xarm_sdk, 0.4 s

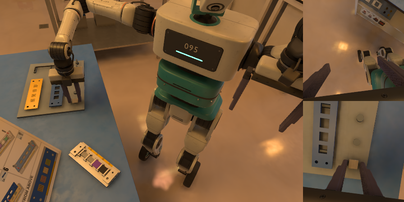R 342 -421 33, 0 0 -100, -68 73 0, 34. L 263 264 315, 0 0 -100, 0 -100 0, 128. Base. Camera 737 162 745, -61 -30 -74, -51 86 7
right.set_servo_cartesian([341.9, -421.1, 33.4, 179.8, -0.1, -137.1])
right.set_gripper_position(227)
left.set_servo_cartesian([262.8, 264.1, 315.1, 180.0, -0.1, 0.1])
left.set_gripper_position(850)
base.move(0.0, 0.0, 0.0)

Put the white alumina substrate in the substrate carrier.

right.set_servo_cartesian([341.7, -421.2, 30.1, 180.1, 0.1, -137.1])
left.set_servo_cartesian([262.8, 264.2, 315.1, 180.0, 0.0, 0.1])
base.move(-0.1, 0.0, 0.0)
